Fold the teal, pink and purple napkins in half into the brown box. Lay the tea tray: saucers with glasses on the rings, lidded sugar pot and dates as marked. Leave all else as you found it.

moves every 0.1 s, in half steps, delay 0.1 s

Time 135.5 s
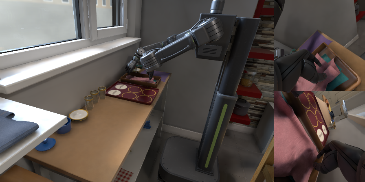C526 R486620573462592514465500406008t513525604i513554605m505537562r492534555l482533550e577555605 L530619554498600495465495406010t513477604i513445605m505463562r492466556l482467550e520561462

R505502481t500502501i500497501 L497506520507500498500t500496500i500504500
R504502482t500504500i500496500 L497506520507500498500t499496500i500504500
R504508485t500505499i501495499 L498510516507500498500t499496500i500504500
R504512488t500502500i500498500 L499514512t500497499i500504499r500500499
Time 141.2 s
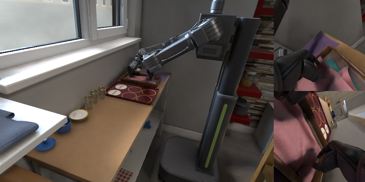C526 R490622579462591514466500406010t512523605i513555605m505537563r492534556l482533550e581556607 L532622565500600500465500406011t512477605i513445605m505463563r492466555l482467550e523563470

R494488478t501498500i500502500e485492496 L500490480t500502500i500498500
R493488477t500494500i500507500 L499490479t500507500i500493500
R492488478t500498500i500502500 L500488480t500502500i500498500
R494490478t500493500i500506500 L500488480t500506500i500494500
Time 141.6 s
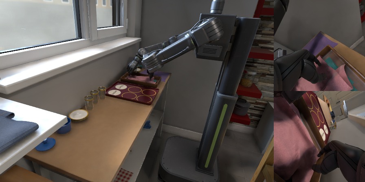C526 R488620576462591514466500406019t513518605i513561605m505537563r492534556l482533550e580555607 L532620562500600500465500406019t512482605i513439605m505463563r492466555l482467550e522563467

R494488478t500498500i500501500 L500490480t500502500i500499500
R494488478t500493500i500506500 L500490480t500507500i500494500
R493488479t500499500i500502500 L500490480t500502500i500499500
R495490484t500494500i500506500 L499490482t501506500i500494500
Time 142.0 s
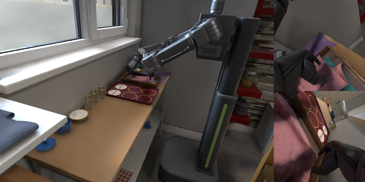C526 R487619573462591514466500406025t513513605i513565605m505537563r492534556l482533550e578555606 L532619559500600500465500406025t512487605i513435605m505463563r492466555l482467550e521563465

R497492485 L499492484
Lt500503500
hold
hold
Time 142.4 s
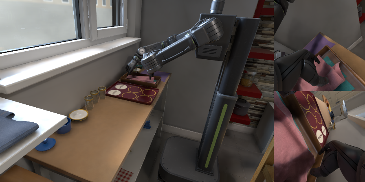C526 R487618571462591514466500406032t512509605i513570605m505537563r492534556l482533550e578554606 L532618557500600500465500406032t513491605i513430605m505463563r492466555l482467550e521562463

hold
R500502497t500501500i500499500 L501504493i500501500
R498508496499500502500t500502500i500498500 L500508490t500499500
R494516495497500500500t500505500i500495500m500500499r500500499 L499516482503500500500t500493500i500506500m500500499
R492522494t500501500i500499500r499500500 L499522479t500498500i500502500m499500500
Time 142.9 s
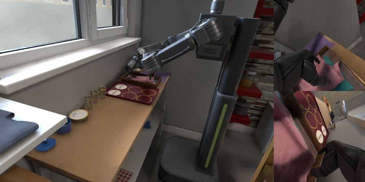C526 R486619571461591514466500406029t513511605i513568605m505537563r492534556l482533550e577555605 L532619556500600500465500406029t513489605i513432605m505463562r492466555l482467550e521563462

R492524494497500500500t500504500i500496500 L497526478t500495499i500506499m500500499
R492524494t500499500i500501500 L498526480503500500500t500502500i500498500m500500501e502506484
R495522496499498502500 L499524484t500502500i500498500
R500522497m500500501r501500500 L500524490
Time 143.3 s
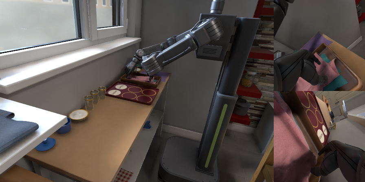C526 R485623570462591513466498406027t513512605i513566605m505537562r491534556l482533550e576558602 L531622554500600502465502406026t513487604i513434605m505463562r492466555l482467550e522564459

R501520498 L501522496
R501518498 L502520497
R501516498 L503516500
R501512498 L503512500
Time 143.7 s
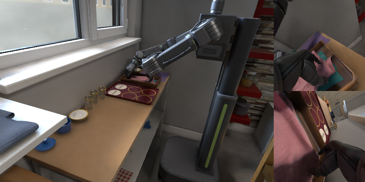C526 R484626570461591512467498406029t512511605i513567605m505537563r492534556l482533550e575560600 L531626553500600502465502406028t512489605i513433605m505463563r492466555l482467550e523565459

R501508498
L501504498
hold
hold
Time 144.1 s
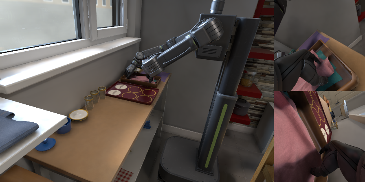C526 R484627570461591512467498406029t512511605i513567605m505537563r492534556l482533550e575560599 L531628553500600502465502406028t512489605i513433605m505463563r492466555l482467550e523566459

hold
hold
Rt501501499
R501500498 L501500498
L501502498
R501502498
L501504498
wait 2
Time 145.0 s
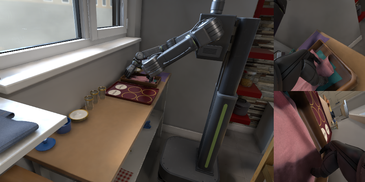C526 R484628570461591512467498406029t512511604i513567605m505537563r492534556l482533550e575560599 L531628553500600502465502406029t512489605i513433605m505463563r492466555l482467550e523566459

Rt501501501 L501502498t500499500
Rt501505501i500495500 Lt500495500i500505500
hold
Rt501505500i500495500 Lt500495500
Rt501505500i500495500 Lt500495500i500505500
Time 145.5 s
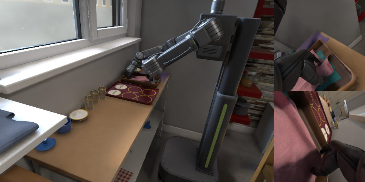C526 R484628570461591512467498406023t511514605i513562605m505537563r492534556l482533550e575560599 L531628553500600502465502406023t512485605i513436605m505463563r492466555l482467550e523566459

Rt501505500i500495500 Li500505500
Rt501505500i499495500 Lt500496500i500505500
Rt502505500i500495500 Lt500495500i500505500
Rt502505500i500495500 Li500505500
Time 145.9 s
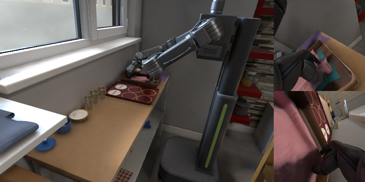C526 R484628570461591512467498406017t511517605i513557605m505537563r492534556l482533550e575560599 L531628553500600502465502406018t512482605i512439605m505463563r492466555l482467550e523566459

R501502498t502506500i501495500 Lt500495500i500506500
Rt501506500i500495500 Lt500495500i500506500
Rt501506500i500494500 Lt501495500i501507500
Rt502506500i501494500 Lt501495500i501508500
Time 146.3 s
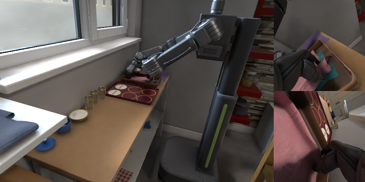C526 R484628570461591512467498406008t511523605i513551606m505537563r492534556l482533550e575560599 L531627553500600502465502406012t512477605i512443606m505463563r492466555l482467550e523566459

Rt502507500i501494500 Lt501494499i501509499
Rt502507500i501493500 Lt500494499i501510499
Rt502507500i501492499 Lt500494500i501509499
Rt501508499i501492498 Li501508499
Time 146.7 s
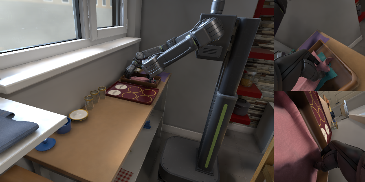C526 R484627570461591512467498406003t511527605i513547607m505537563r492534556l482533550e575560599 L531627553500600502465502406003t512472604i513450606m505463563r492466555l482467550e523566459

R503502500t502506499i501495499 L500502497t500496500i501508499
Rt502514496i502486496m500500499r500500499l500500499 Lt500494499i500503499
Rt503522492i504478491m500500497r500500497l500500498 Lt500493499i500501499
Rt504526489i505474487l501500498
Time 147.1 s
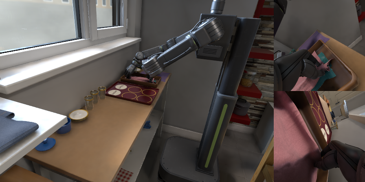C526 R484627570461591512467498406000t511530605i514544606m505537562r492534554l482533549e575560599 L531627553500600502465502406000t512470605i514454606m505463563r492466555l482467550e523566459

Rm500500497l501500498 Lt501493498i502509497m500500499
R502502501m500500497r500500498l501501498 Lt501484494i503518493m500500497r500500498l501500499
Rr500500498 Lt503476490i505525488l501500498
Rm500500497r500500498l500500498 Lt502475488i504524487m500500497r500500497
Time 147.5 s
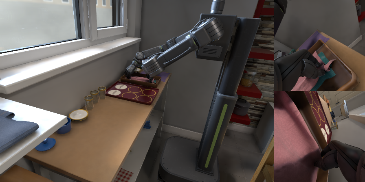C526 R484627570461591512467498406000t511531605i514544606m505537557r492534551l483533546e575560599 L531627553500600502465502406000t513469605i514457606m505463559r492466553l483467548e523566459

Rr499500498l500500498 Lt502475489m500500497l501500498
Rm500500498r499500498 Lr500500498l500500498
Rm500500498r500500498l500500498 L503502500m500500497r500500498l500500498
Rm500500498r500501498 Lr500500498l500500498
Rm500500498l500501499 Lm500500497r500500498
Rm500501498l500501499 Lr500500498l500499498
Rr500501499 Lm500500498r500499498
Rl500501499 Lm500499498
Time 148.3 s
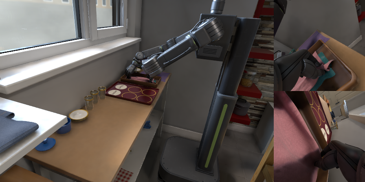C526 R484627570461591512467498406000t511531605i514544606m505538553r492535547l482535543e575560599 L531627553500600502465502406000t513469605i514457606m505463553r492466548l482466544e523566459

Rr500501499 Ll500499499
Lr499499499
R503498500 L501498498
R503494500 L501494498
R503488500 L501488498r500499499
R501480498 L503480500
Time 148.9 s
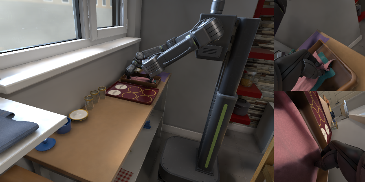C526 R484627570461591512466498406000t511531605i514544606m505538553r492536547l482535543e575560599 L531627553500600502465502406000t513469605i514457606m505462553r491465547l482465543e523566459

R501474498 L503474500
R502472497 L503472500
R504472498 L501472498
R503474500 L501474498
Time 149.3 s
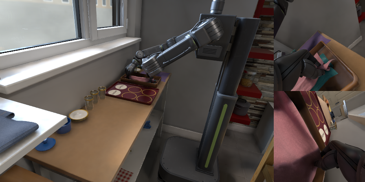C526 R484624570461591512467498406000t511531605i514544606m505538553r492536547l482535543e576559601 L531624553500600502465502406000t513469605i514457606m505462553r491464547l482465543e522564459

R503476500 L501478498
R501480498 L503482500
hold
hold
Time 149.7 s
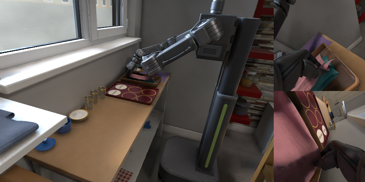C526 R484621570461591512466498406000t511531605i514544606m505538553r492536547l482535543e576557603 L531620553500600502465502406000t513469605i514457606m505462553r491464547l482465543e521564458

hold
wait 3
R501502496 L501502496
R501504493 L499504494
R500510490 L496510492
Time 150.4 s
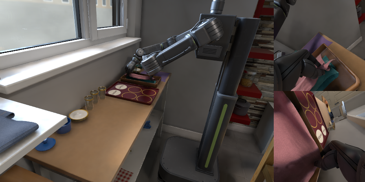C526 R484620570461591512467498406000t511531605i514544606m505538553r492536547l482535543e576557602 L531620553500600502465502406000t513469605i514457606m505462553r491464547l482465543e521564458

R498514486 L496514489
R498516486 L494518488
R497518485 L494520488
R497518485 L494520488
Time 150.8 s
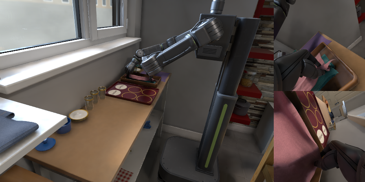C526 R484623569461591512467498406000t511531605i514544606m505538553r492536547l482535543e575559600 L530622552500600502465502406000t513469605i514457606m505462553r491464547l482465543e522564457

R498518483 L496518489
R498516486 L496516489
R499512489 L497512490
L498508493
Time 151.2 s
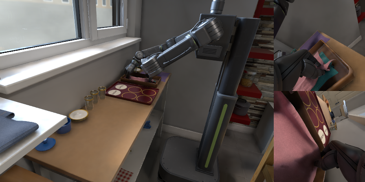C526 R483625566461591512467498406000t511531605i514544606m505538553r492536547l482535543e574560598 L529625550500600502465502406000t513469605i514457606m505462553r491464547l482465543e522565456

R501504496
hold
hold
hold
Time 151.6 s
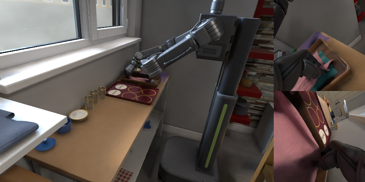C526 R483626566461591512467498406000t511531605i514544606m505538553r492536547l482535543e574560598 L529626550500600502465502406000t513469605i514457606m505462553r491464547l482465543e522565456

Rt504522491i504478489m500499501r500500501l500500501 Lt502477490i504522489m500500501
Rt503514495i502487494m500499504r500500503l500500502 Lt501486495i502512495m500501504r500500501l500500502
Rt502504499i500499499m500499507r500498507l501498505 Lt500496499i500501499m500502507r500501505l501502506
Rt502501500i500502500m500501506r500499505l500498504 Lt500499500i499497500m500500505r500502508l500501504
Ri500502500m500500505 Li499497500m500500505
Ri500501499m500499504r500500502l500500501 Li500497500m500500504l500500501
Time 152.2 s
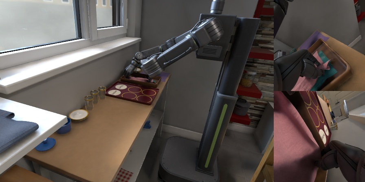C526 R483626566461591512467498406000t512531605i513548606m505537561r492534553l481533547e574560598 L529626550500600502465502406000t512469605i513453606m505463561r492466555l482466548e522565456

Rt501498500i499503499l500500501 Lt500502499i499496499
Ri500503499m500500501r500499502l501500503 Li500497500m500500501l500500501
Lt500502500i500498500l500500501
Ri500500501l500500501
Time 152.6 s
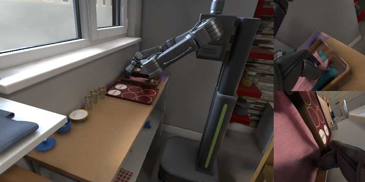C526 R483626566461591512467498406002t513529605i513550605m505537562r492533555l482533550e574560598 L529626550500600502465502406001t512470604i513450605m505464563r492466555l482467549e522565456

Rt500497500i500502501 Lt500503500i499498500
L503498500l501500501
hold
Li500499500
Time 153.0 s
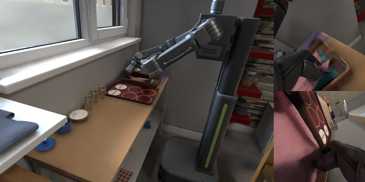C526 R483626566461591512467498406005t513527605i513552606m505537562r492533555l482533550e574560598 L529626550500600502465502406004t512473604i513449605m505464563r492466555l482467550e522565456

Rt500497500i499503500 Lt501503500i500497500
hold
Lt500502500
hold
hold
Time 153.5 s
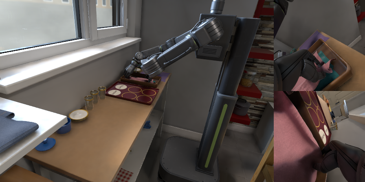C526 R483626566461591512467498406009t513524605i513555606m505537562r492533555l482533550e574560598 L529626550500600502465502406008t513476604i513446605m505464563r492466555l482467550e522565456

hold
Rt500498500i500503500 Lt500503500i500497500
R504498498
hold
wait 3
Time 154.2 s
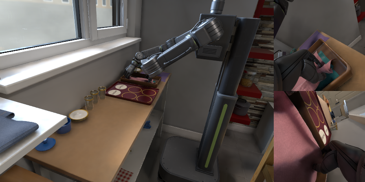C526 R483626566461591512467498406012t512522605i513557606m505537562r492533555l482533550e574560598 L529626550500600502465502406012t513478604i513443605m505464563r492466555l482467550e522565456

R503496500t500498500i500502500 Lt500502500i499498500
R503492500 L503492500
R506482499t500497500 L503484500t500502500i500498500
R507472498 L501474498
R510464497i500501500 L501466498t500502500i500498500
R510460497 L501460498
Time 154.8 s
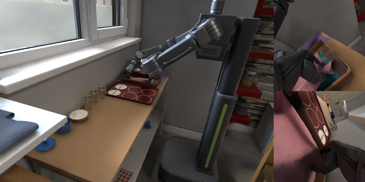C526 R484623566461591512467498406016t512519605i513559606m505537562r492533555l482533550e575559600 L529623550500600502465502406016t512481604i513441605m505464563r492466555l482467550e522564456

R511458496t500499500i500502500e503476522 L501458498
R511456496 L501458498e487478497
R511460496 L501460498t500501500i500499500
R510466497 L501466498
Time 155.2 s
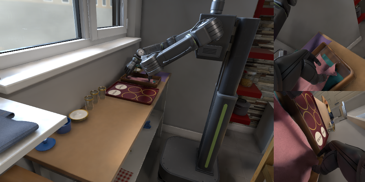C526 R485618566461591512467498406018t512518605i513561606m505537562r492533555l482533550e576555604 L529618550500600502465502406018t512482604i513440605m505464563r492466555l482467550e520562455

R508476499 L501476498
L501486498
hold
hold
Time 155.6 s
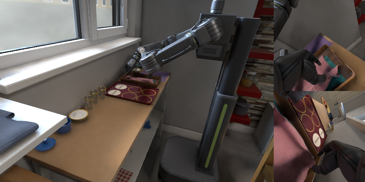C526 R486614566461591512467498406018t512518605i513561606m505537562r492533555l482533550e576554605 L529614550500600502465502406019t512482604i513439605m505464563r492466555l482467550e519560455

hold
R495500496499502502500i500499500 L506502495497500500500
R488504496499502504500t501501500i500498500 L512508491494498501500t501502500i500498500
R479510494498502509500 L518514486488498503500
R472516491497502513500t500502500i500497500 L524520483485500506500t500503501i500498500
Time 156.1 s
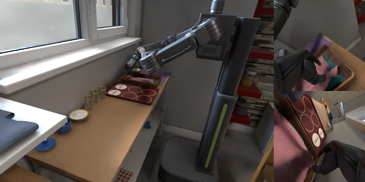C526 R484615565460591512466497406017t513519605i513560606m505537562r492533555l482533550e576554604 L530615549500600499466499406021t513483604i513437606m505464563r492466555l482467550e519560455

R469520491499502514500i500498500 L525524481484500505500
R471522492497502513500 L524526483485500506500t500501500i500499500
R479524494 L517526488
R490526497 L512526491493500502500
